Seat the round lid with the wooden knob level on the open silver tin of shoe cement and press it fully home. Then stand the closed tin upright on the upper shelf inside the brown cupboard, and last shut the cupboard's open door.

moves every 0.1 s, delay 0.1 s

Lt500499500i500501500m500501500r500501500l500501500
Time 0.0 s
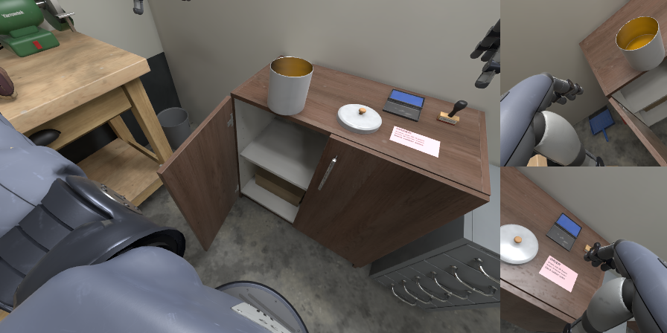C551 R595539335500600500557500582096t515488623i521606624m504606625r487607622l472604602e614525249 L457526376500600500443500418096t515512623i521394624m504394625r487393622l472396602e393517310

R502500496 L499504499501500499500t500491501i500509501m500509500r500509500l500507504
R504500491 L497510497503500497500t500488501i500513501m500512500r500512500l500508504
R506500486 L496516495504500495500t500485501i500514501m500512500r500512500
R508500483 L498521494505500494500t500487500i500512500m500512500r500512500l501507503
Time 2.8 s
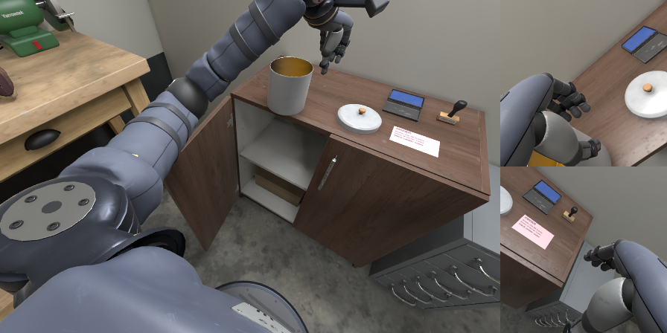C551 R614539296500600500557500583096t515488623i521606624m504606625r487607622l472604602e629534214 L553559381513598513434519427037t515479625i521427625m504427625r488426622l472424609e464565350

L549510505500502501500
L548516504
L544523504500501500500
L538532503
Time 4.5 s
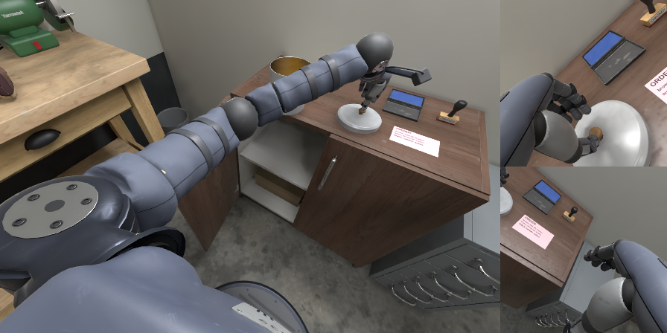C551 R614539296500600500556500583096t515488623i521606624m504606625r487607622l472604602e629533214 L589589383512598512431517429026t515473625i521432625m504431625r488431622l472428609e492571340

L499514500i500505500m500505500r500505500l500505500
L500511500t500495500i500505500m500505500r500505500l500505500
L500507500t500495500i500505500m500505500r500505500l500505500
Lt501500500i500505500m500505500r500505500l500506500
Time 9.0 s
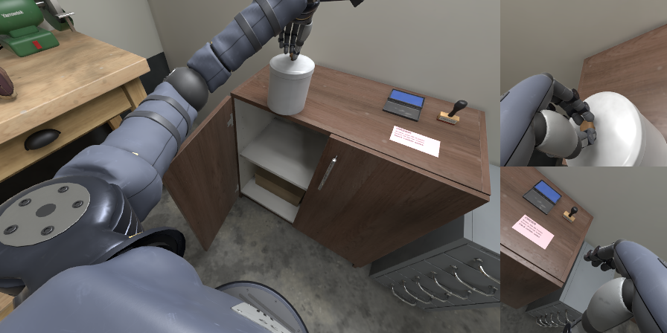C551 R615539296500600500556500583096t515488623i521606624m504606625r487607622l472604602e629533214 L532563406498599515487515402009t515465624i521443625m504439626r488447622l472445609e465561350

L499510499t501486496m500509497
L499513500
L500516500
hold
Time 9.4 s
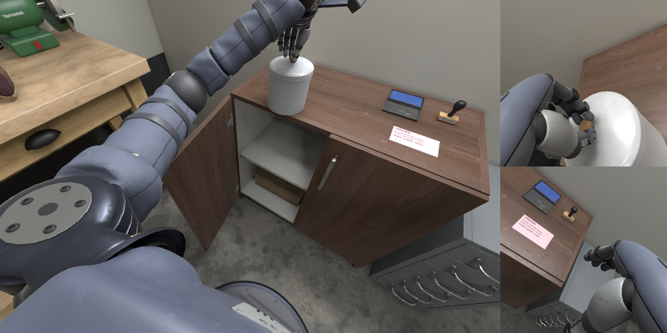C551 R615539297500600500556500583096t515488623i521606624m504606625r487607622l472604602e629533214 L533564406499599517487516402009t515465624i521443625m504438626r488447622l472445609e464562351

L500512501t502486495m501508497
L500508501
L500503501
L499502501
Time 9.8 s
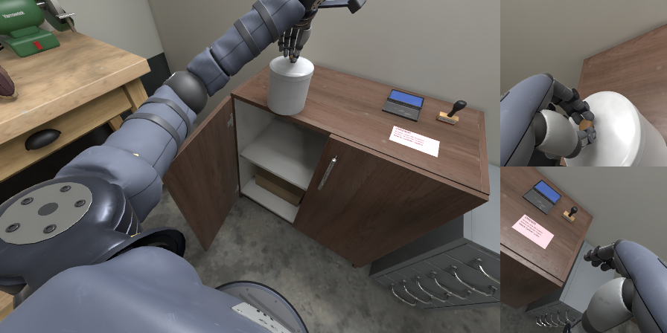C551 R615539296500600500556500583096t515488623i521606624m504606625r487607622l472604602e629533214 L533564406499599517488516402009t515464624i521442625m504438626r488447622l472445609e464562351

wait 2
L500502500t501489496i499506498m500505498
L500501500t500496499i500502499m500502499
L499500500t500501500i500499500m500499500r500499500l500499500
L499499500t500502500i500498500m500498500r500497500l500497500
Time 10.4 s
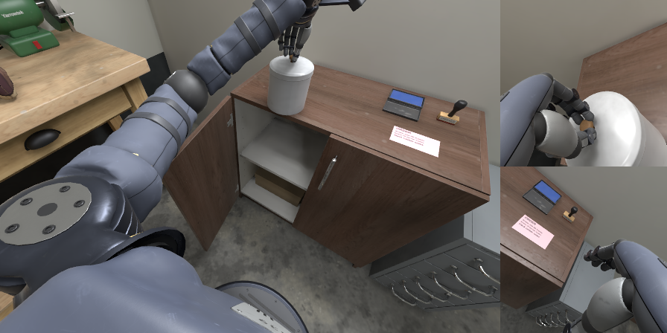C551 R615539296500600500556500583096t515488623i521606624m504606625r487607622l472604602e629533214 L532563406498599515487515402011t515465624i522441625m504437626r488447622l472445609e465561350

L500496500t500503500i500497500m500497500r500496500l500496500
L500495500t500504500i500496500m500496500r500495500l500495500
L500496500t500508500i500491500m500494499r500486500l500487500
L500498500m500496499
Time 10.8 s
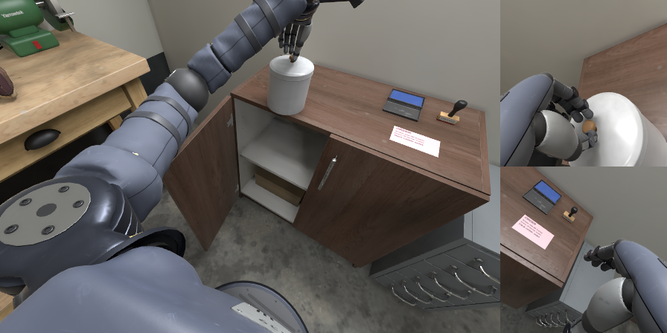C551 R615539296500600500556500583096t515488623i521606624m504606625r487607622l472604602e629533214 L532562406498599515487515402018t515469624i522438625m504433626r488442622l472439609e465560350

Ll501492500
hold
Lm500501500
Le505505499
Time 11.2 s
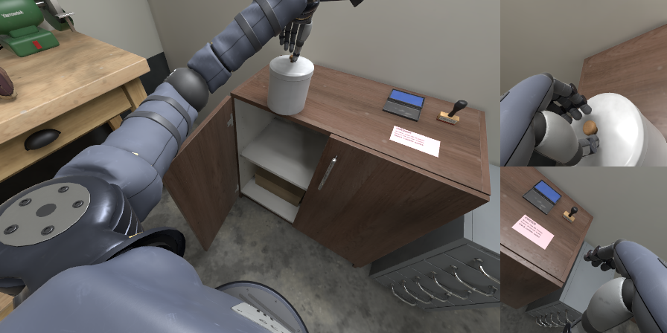C551 R615539296500600500556500583096t515488623i521606624m504606625r487607622l472604602e629533214 L532562406498599515487515402029t515475624i521431625m504430625r488431622l473429610e465560350

Le513513497
Le517518495
Le519518494
Le520517493
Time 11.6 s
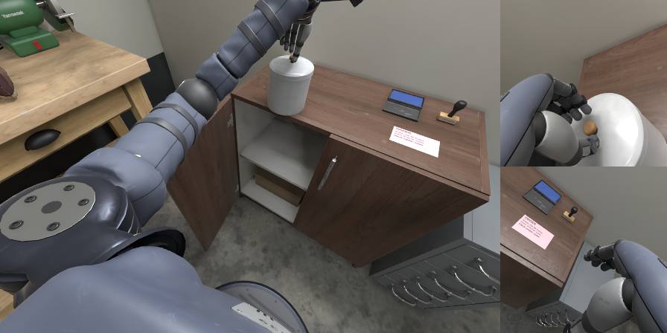C551 R615539296500600500557500583096t515488623i521606624m504606625r487607622l472604602e629533214 L532562406498599515487515402029t515475624i521431625m504431625r488431622l473429610e472567348

Le520516492
Le515511494
hold
hold
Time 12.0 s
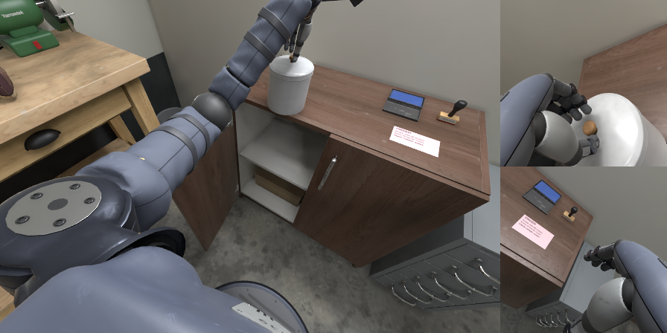C551 R615539296500600500557500583096t515488623i521606624m504606625r487607622l472604602e629533214 L532562406498599515487515402029t515475624i521431625m504431625r488431622l473429610e477571346

hold
hold
L499493499500499498500t500502500i500498500m500497500r500498500l500497500
L498485497500499496500t500511500i500489500m500489500r500489500l500489500
L495478495501498491500t500519500i500481500m500484500r500487501l500481499
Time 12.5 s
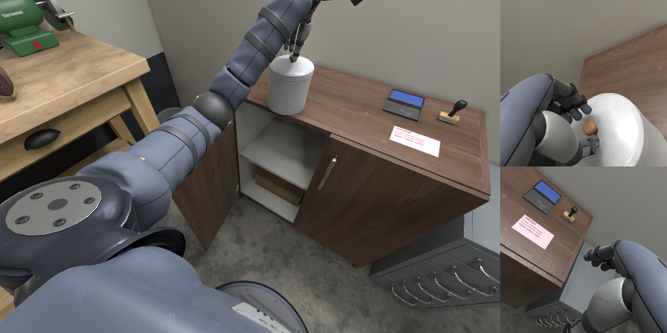C551 R614538296500600500556500583096t515488623i521606624m504606625r487607622l472604602e629533214 L532560405500599515489515402031t515476624i522430625m504430625r488429622l473427610e478570346

L491475494502497487500t500525501i499476500m500481501r500480501l500479497
L487482492502497485500t501523500i499477499m500477500r500478500l500481494
L485493491501497484500t501518498i500485499m500479499r500477499l500487494
L485499492501496483500t500511498l499492496
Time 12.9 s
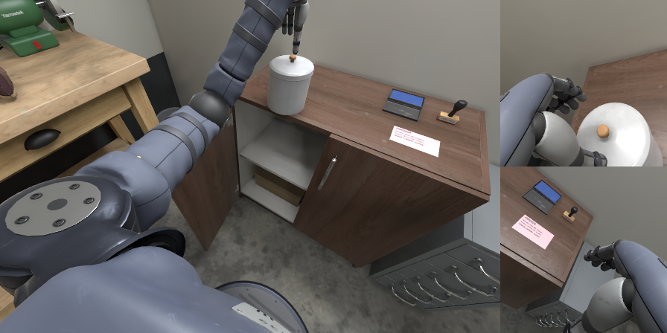C551 R614538296500600500556500583096t515488623i521606624m504606625r487607622l472604602e629533214 L529551403516597518495519402081t515502625i521404626m504408626r487407623l472404607e476572347

L485501492502496483500i500496500
L485502491502496483500i500497499
L485502491502496483500
L485502492501497483500
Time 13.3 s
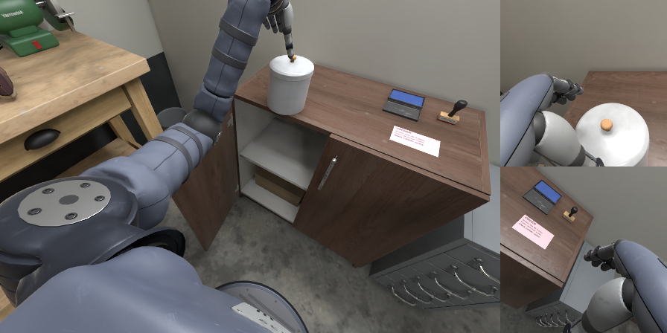C551 R615538296500600500556500583096t515488623i521606624m504606625r487607622l472604602e629533214 L524551399539589522506521402096t515513623i521395625m504394625r487393622l472396603e470583344

L486503493501497483500i500497499
L486505493502496483500
L487506493502496483500
L488506494501496483500
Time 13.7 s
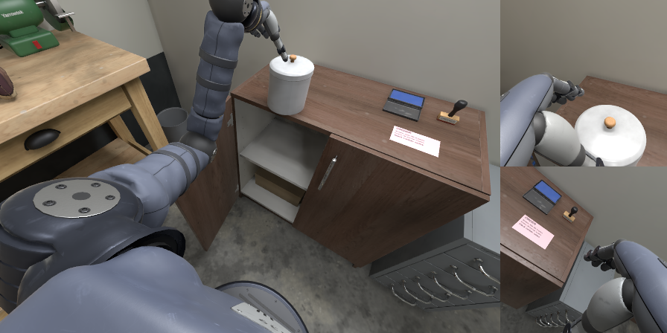C551 R615538296500600500556500583096t515488623i521606624m504606625r487607622l472604602e629533214 L517552396562573528518521404096t515513623i521396625m504394625r487393622l471396602e465598337

L489506495501496483500
L489507495502496483500
L489509495502497483500
L491513496501497483500
